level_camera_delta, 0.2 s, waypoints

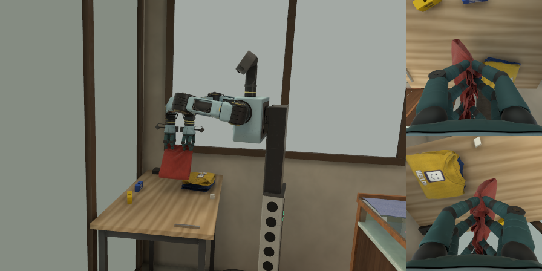R -72 371 1805, 0 100 -3, -28 -3 -96, 1, tips 18 3 129, 19 19 130, -19 18 129, -19 1 129. L -184 372 1830, 0 100 -3, 14 3 99, 0, tips 18 1 131, 19 -14 131, -19 -13 131, -19 4 132. Base. Camera 1450, 1 16 99, 100 -4 0

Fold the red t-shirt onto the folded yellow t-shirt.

R509497505499500501499t500521485i500466481m500467482r500531475 L509496506499500501500t500475483i500538475m500536476r500464471 B500500499
